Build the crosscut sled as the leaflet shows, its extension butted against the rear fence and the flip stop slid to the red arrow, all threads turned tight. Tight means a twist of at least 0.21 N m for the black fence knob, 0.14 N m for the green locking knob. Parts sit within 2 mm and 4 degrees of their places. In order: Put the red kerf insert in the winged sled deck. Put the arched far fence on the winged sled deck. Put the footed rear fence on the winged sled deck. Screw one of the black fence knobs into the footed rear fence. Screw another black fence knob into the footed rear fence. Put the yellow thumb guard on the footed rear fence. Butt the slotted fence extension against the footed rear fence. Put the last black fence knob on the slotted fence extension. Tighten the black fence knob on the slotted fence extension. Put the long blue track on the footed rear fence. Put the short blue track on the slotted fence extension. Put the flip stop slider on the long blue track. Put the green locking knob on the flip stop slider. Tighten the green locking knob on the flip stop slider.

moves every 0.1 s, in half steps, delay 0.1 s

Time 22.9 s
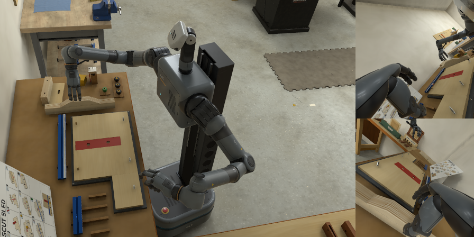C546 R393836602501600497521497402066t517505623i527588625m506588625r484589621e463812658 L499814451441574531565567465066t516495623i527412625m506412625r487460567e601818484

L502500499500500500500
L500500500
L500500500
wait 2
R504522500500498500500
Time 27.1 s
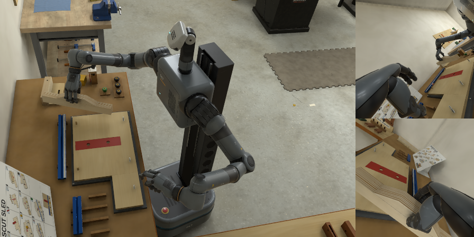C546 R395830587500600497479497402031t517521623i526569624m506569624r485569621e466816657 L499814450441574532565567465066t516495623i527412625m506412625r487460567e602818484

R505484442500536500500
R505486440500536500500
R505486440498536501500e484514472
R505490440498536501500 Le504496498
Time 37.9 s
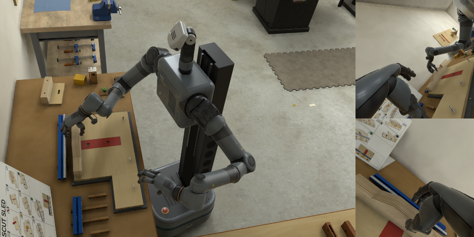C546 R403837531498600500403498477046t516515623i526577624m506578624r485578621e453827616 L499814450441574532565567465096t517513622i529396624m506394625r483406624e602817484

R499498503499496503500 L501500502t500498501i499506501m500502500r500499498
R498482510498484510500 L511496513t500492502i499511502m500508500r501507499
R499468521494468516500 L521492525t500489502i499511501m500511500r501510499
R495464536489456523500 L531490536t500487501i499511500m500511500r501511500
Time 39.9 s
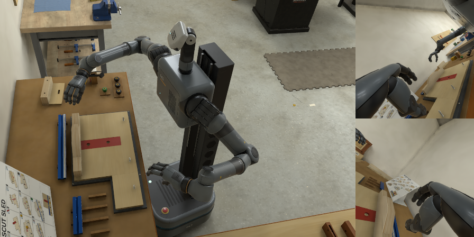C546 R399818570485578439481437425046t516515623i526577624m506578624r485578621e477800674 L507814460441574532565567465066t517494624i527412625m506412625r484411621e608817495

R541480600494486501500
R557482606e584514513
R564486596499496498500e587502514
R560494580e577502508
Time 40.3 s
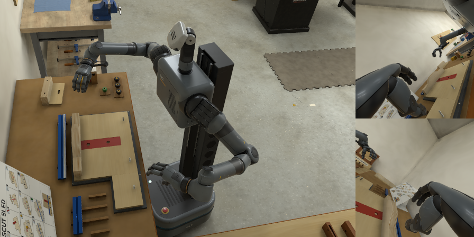C546 R408813589489574434489433427046t516515623i526577624m506578624r485578621e492807674 L507814460441574532565567464066t517494624i527412625m506412625r484411621e607817495

R552502562e565504502
R539510544
R527516529 L500500500
R516512515
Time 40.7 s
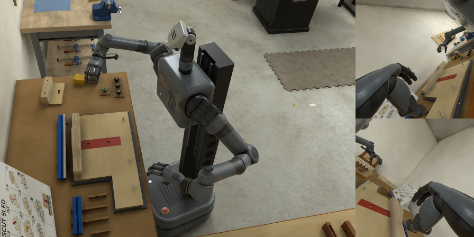C546 R418812603489574434489433427046t516515623i526577624m506578624r485578621e507807675 L507814460441574532565567465066t517494624i527412625m506412625r484411621e607817495

hold
hold
hold
hold
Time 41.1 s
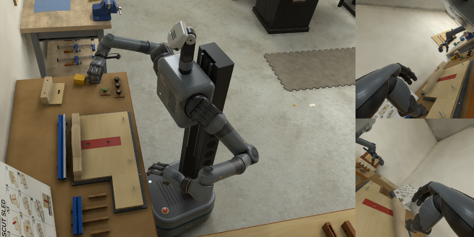C546 R421814605490574434489433427046t516515623i526577624m506578624r485578621e509808675 L507814460441574532565567464066t517494624i527412625m506412625r484411621e608817495

hold
hold
hold
L500502500
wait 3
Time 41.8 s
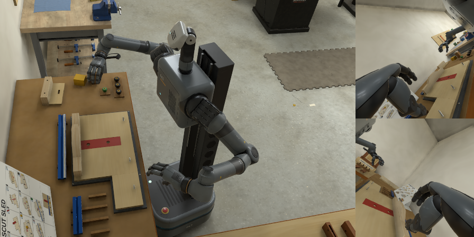C546 R421814605490574434489433427046t516515623i526577624m506578624r485578621e509808675 L507814460441574532565567465066t517494624i527412625m506412625r484411621e608817496

B500500502
B499500507
B498500515
B498500524
B497500532
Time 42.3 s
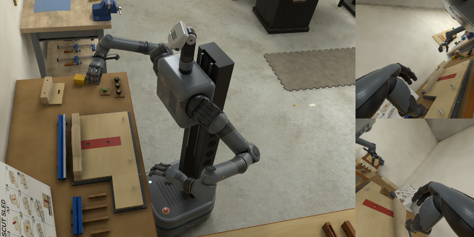C546 R420814603492574433491433426046t516515623i526577624m506578624r485578621e507808674 L510814459441574530566567466066t517494624i527412625m506412625r484411621e609817497

R499500498 L502500499 B496500538
B495500544
B495500550
R502500499 B495500556
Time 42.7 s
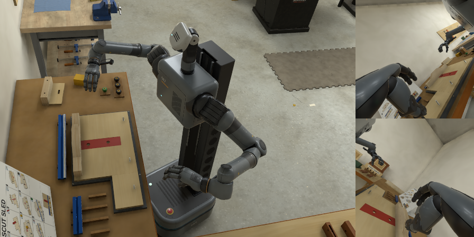C546 R419814588500574433501433426046t516515623i526577624m506578624r485578621e497808670 L527814457437574522570567475066t517494624i527412625m506412625r484411621e619817506

B494500562
R499500498 B493500566
R500500500500498500500 B492499570
L503500501 B492499575
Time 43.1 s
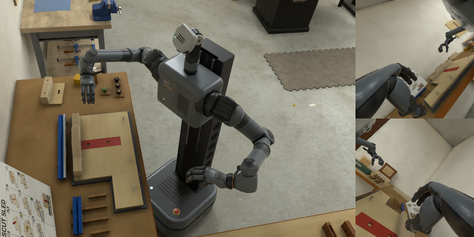C546 R420814565513574434515433427046t516515623i526577624m506578624r485578621e481808662 L551814457434574510574567489066t517494624i527412625m506412625r484411621e631817522

B492499578
B492499579
R499500498 B491499582
B491499583
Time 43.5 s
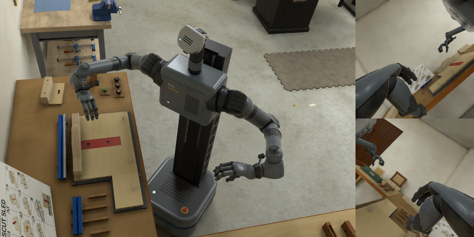C546 R428814538529574440532433433046t516515623i526577624m506578624r485578621e464808647 L580814465433574494574567506066t517494624i527412625m506412625r484411621e643817546

B492499583
B492499582
B491499582
R500500500 B491499581
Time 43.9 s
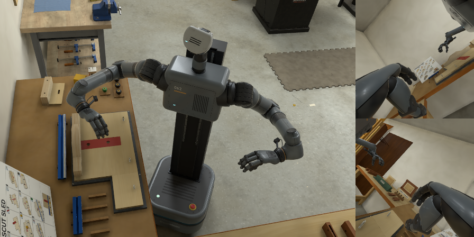C546 R442814512543574449548433443046t516515623i526577624m506578624r485578621e450808626 L609814480437574477570567525066t517494624i527412625m506412625r484411621e648817574

B492499577
B493499573
B493499570
B493499566
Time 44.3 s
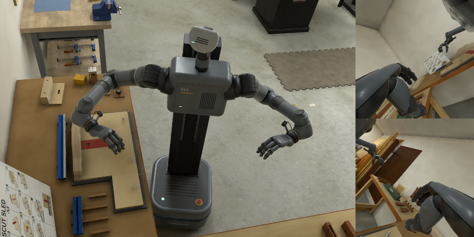C546 R462814492554574460560433456046t516515623i526577624m506578624r485578621e442808605 L631814500444574463562567541066t517494624i527412625m506412625r484411621e647817602

B494499561
B495499555
R498500501 L499500498 B495499550
B495499544
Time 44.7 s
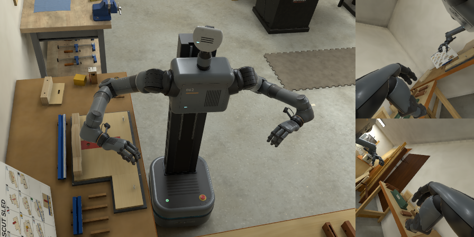C546 R480814480560574471567433468046t516515623i526577624m506578624r485578621e440808587 L644814519452574454554567551066t517494624i527412625m506412625r484411621e641817622

B496499537
B497499529
B498499523
R500500500500502500500 L499500498 B499499516
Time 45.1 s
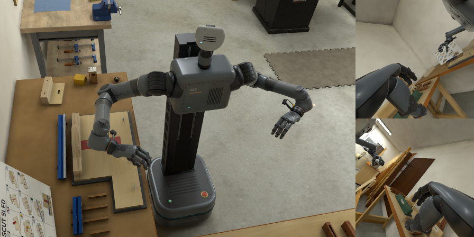C546 R491814475563574478570433475046t516515623i526577624m506578624r485578621e440808575 L651814531457574449548567557066t517494624i527412625m506412625r484411621e636817635

R498500501 L498500496 B499499508
B503500502
B512499500
B525500500
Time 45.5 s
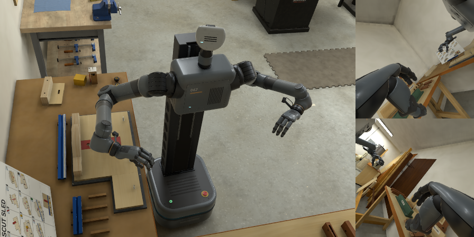C546 R493814474563574478570433476046t516515623i526577624m506578624r485578621e441808573 L652814532458574448547567558066t517494624i527412625m506412625r484411621e635817637

B538500503
B548500506
B555500505
B559500505
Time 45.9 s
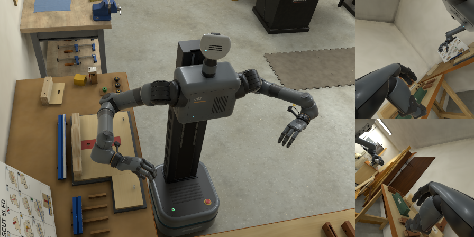C546 R497814456563574478570433476046t516515623i526577624m506578624r485578621e445808559 L656814514458574448547567557066t517494624i527412625m506412625r484411621e639817622

B561501504
L500500500 B560501503
B556501502
B548501501
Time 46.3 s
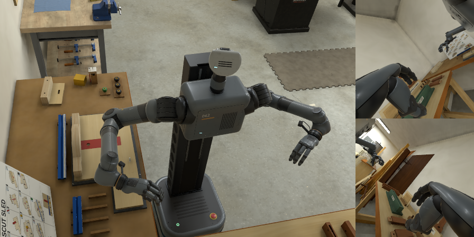C546 R505814430563574478570433476046t516515623i526577624m506578624r485578621e452808533 L664814489458574448547567558066t517494624i527412625m506412625r484411621e646817597

B538501501
B527501500
B514501499
B504501496
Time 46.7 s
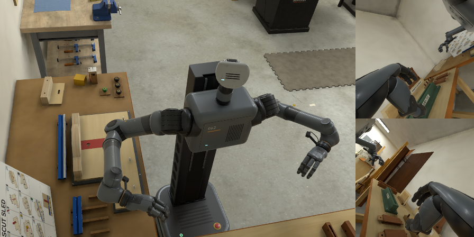C546 R510814416563574479570433476046t516515623i526577624m506578624r485578621e457808515 L668815475458575448547567558066t517494624i527412625m506412625r484411621e651817580

B500501491
B500501484
B501501477
B502501471
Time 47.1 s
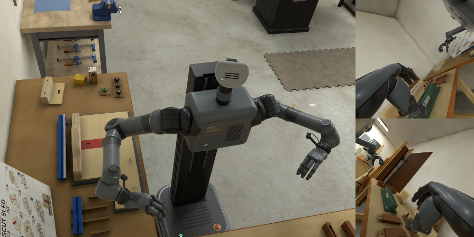C546 R506814417563574477570433474046t516515623i526577624m506578624r485578621e457808517 L667814472457574449548567556066t517494624i527412625m506412625r484411621e652817578

R499500498 B503501465
B503500459
B504500454
R498500501 L499500498 B505500449
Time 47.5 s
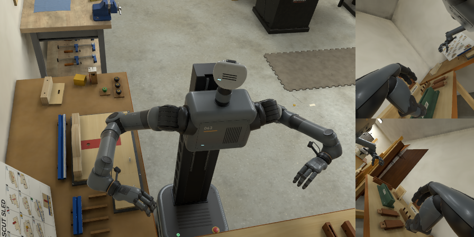C546 R496814422560574471567433468046t516515623i526577624m506578624r485578621e457808527 L661814461452574453553567552066t517494624i527412625m506412625r484411621e657817568

B505500444
L499500498 B505500439
R499500503 B506500434
B506500430
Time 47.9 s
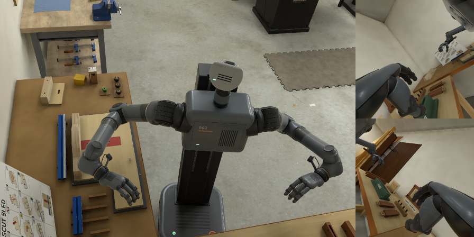C546 R480814433555574461561433457046t516515623i526577624m506578624r485578621e458808543 L649814444445574462561567542066t517494624i527412625m506412625r484411621e663817550

B506500426
B507500422
B507500420
L499500498 B507500418
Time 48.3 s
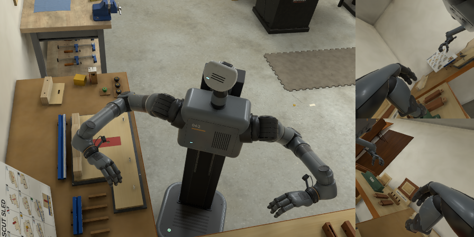C546 R459814455543574449548433443046t516515623i526577624m506578624r485578621e465808564 L626814423437574477570567525066t517494624i527412625m506412625r484411621e665817525

B508500416
B508500415
B507500414
B507500415
